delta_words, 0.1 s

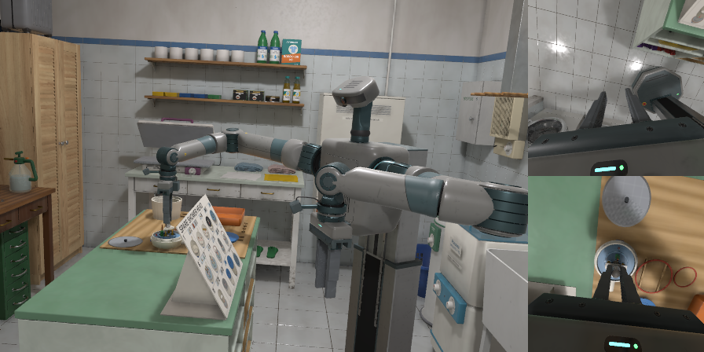R -363 522 1754, 1 100 0, 6 0 100, 19. L 167 439 989, 0 100 0, -29 0 96, 44. Base. Camera 640, 1 18 98, 100 -5 0

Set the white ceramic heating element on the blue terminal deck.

R down 11 tipaway 0 close 19 L right 0 B500500500
